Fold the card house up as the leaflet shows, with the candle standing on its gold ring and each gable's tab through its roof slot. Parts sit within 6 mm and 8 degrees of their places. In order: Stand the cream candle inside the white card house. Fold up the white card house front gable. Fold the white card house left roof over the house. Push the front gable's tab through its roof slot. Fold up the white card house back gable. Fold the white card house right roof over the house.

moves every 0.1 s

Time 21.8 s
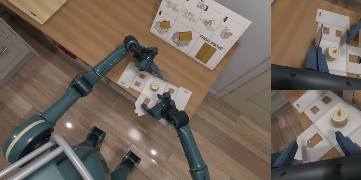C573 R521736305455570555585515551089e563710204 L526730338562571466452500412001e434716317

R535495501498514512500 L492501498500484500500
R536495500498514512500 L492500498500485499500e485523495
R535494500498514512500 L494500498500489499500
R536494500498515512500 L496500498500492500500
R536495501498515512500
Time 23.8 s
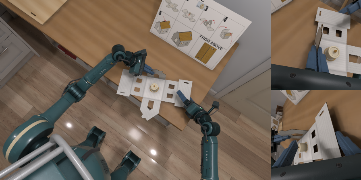C573 R560731310469550581569571482090e564710193 L521730338574564481476500403001e423729314

R484473503500496500500 L505503499502500506500
R482474504500495500485 L504502499501500506500
R478475505500494500500 L503502499
R475478505500493500489e502490511
R472482506500493500500
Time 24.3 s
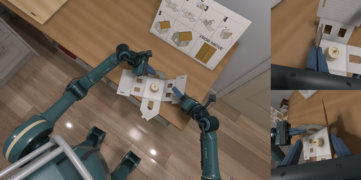C573 R549717313462550578570571489061e566705197 L522730337568571483476500403001e426726315

R470487506500493500500
R468489507500493500500
R467492507500493500500
R473496506
R480500505
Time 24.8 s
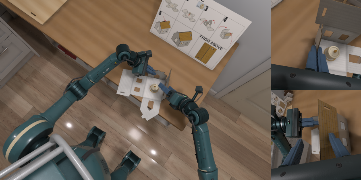C573 R533712317454550573571570496060e565704205 L522730337569571482475500403001e426726315

R486502503
R490503502
R494502501
R497501501500499501500
hold
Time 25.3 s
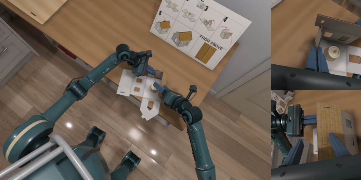C573 R528713318453550573571571497060e565704206 L522730337569571482475500403001e426726315

hold
R496503501500501500500
R492505503
R492506503
R494505502
